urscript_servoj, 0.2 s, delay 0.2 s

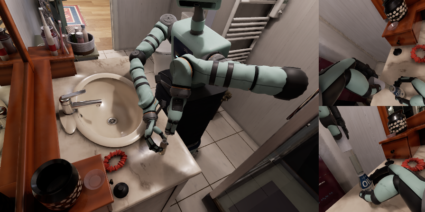R joints 88 -9 -77 58 -154 14 -65, 413 387 50, -39 84 -37, 91 42 1, 22, tips 18 22 105, 20 56 105, 6 56 105. L joints 0 120 24 129 120 -111 145, 410 390 176, 0 -1 -100, -49 -87 0, 12, tips 13 -27 104, 20 -51 105, 6 -52 105. Torso joints 176. Camera 651 661 632, -40 -58 -71, -89 44 14
servoj([1.5274, -0.1534, -1.3402, 1.0106, -2.6861, 0.2507, -1.1396]) # right
rq_move(186) # right
set_thumb([0.018, 0.022, 0.105]) # right
set_index([0.020, 0.056, 0.105]) # right
set_middle([0.006, 0.056, 0.105]) # right
servoj([0.0043, 2.0867, 0.4210, 2.2515, 2.0876, -1.9372, 2.5390]) # left
rq_move(216) # left
set_thumb([0.013, -0.027, 0.104]) # left
set_index([0.020, -0.051, 0.105]) # left
set_middle([0.006, -0.052, 0.105]) # left
set_torso([0.176])

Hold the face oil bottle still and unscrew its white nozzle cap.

servoj([1.5271, -0.1554, -1.3437, 1.0061, -2.6819, 0.2491, -1.1389]) # right
rq_move(233) # right
set_thumb([0.017, 0.032, 0.102]) # right
set_index([0.020, 0.052, 0.105]) # right
set_middle([0.006, 0.052, 0.104]) # right
servoj([-0.0273, 2.1229, 0.4324, 2.2169, 2.0647, -1.8873, 2.4962]) # left
rq_move(255) # left
set_thumb([0.014, -0.038, 0.101]) # left
set_index([0.019, -0.045, 0.103]) # left
set_middle([0.005, -0.046, 0.102]) # left
